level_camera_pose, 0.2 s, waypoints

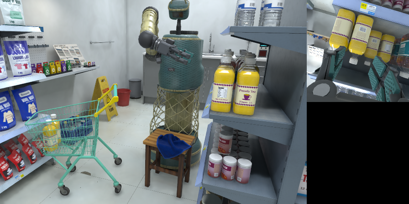R 168 101 1068, 87 35 -35, 37 0 93, 66. Base. Camera 1195, 1 29 96, 100 -2 0
R542525517587535465537500593066 B500500500

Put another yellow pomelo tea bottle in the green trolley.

R554522512590525464537500593066
